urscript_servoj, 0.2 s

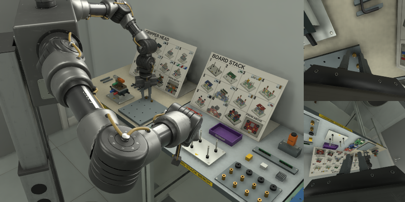R joints 53 80 -71 123 -42 12 55, 400 -310 1107, 19 68 -71, -97 26 -1, 21. L joints 76 37 -122 94 -50 -13 50, 460 311 890, 0 0 -100, 100 -8 0, 26. Torso joints 930. Base. Camera 97 -1057 1774, 23 81 -54, 96 -29 -1
servoj([0.9305, 1.3991, -1.2404, 2.1520, -0.7291, 0.2082, 0.9555]) # right
rq_move(206) # right
servoj([1.3351, 0.6532, -2.1284, 1.6370, -0.8787, -0.2289, 0.8745]) # left
rq_move(194) # left
set_torso([0.930])
set_base([0.000, 0.000, 0.0000])

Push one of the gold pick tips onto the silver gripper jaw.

servoj([1.3353, 0.6531, -2.1284, 1.6353, -0.8789, -0.2276, 0.8731]) # left
rq_move(254) # left
set_base([0.000, 0.000, 0.0002])
